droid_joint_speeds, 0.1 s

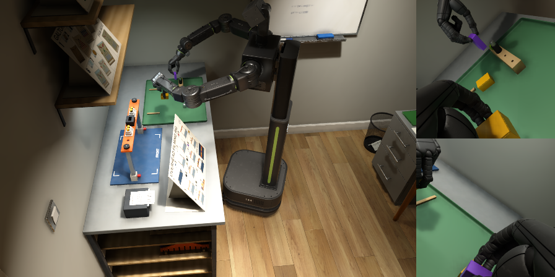R joints 92 33 -108 81 96 -34 20, 616 -76 148, -12 21 -97, 86 50 0, 10, tips 13 28 104, 20 50 105, 6 51 105, -8 34 48, -18 34 43. L joints 76 39 -85 74 104 -54 -43, 600 142 123, 0 1 -100, -35 94 1, 25, tips 13 -19 104, 20 -56 106, 6 -56 105, -8 -34 48, -18 -35 43. Torso joints 759. Base. Camera -185 1690 1386, 23 -69 -69, -95 -30 -2

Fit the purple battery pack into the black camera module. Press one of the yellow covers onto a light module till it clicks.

[0.46, -0.02, -0.10, 0.30, -0.36, -0.19, 1.00, 1.00, 0.000, 0.000, 0.000, 0.000, 0.000, 0.000, 0.000, 0.000, 0.000, 0.000, 0.000, 0.000, -0.004, 0.013, -0.006, 0.59, -0.01, -0.31, 0.58, -0.91, 0.00, 2.19, 0.88, 0.000, 0.000, 0.000, 0.000, 0.000, 0.000, 0.000, 0.000, 0.000, 0.001, -0.009, -0.008, 0.000, 0.000, 0.000, 0.008, 0.000, 0.000, 0.00]
